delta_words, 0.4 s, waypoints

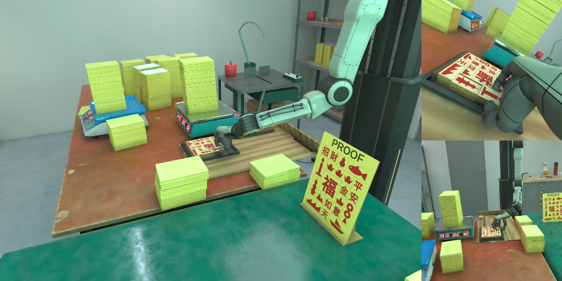R 15 630 1177, -25 95 18, -31 -25 92, 13, tips 22 34 129, 23 78 131, 8 54 76, -13 52 68. Base. Camera 1439, -2 44 90, 100 4 0

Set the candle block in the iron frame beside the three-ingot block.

R left 1 open 6t500495501i499504500m500499501r500500500 B500500500
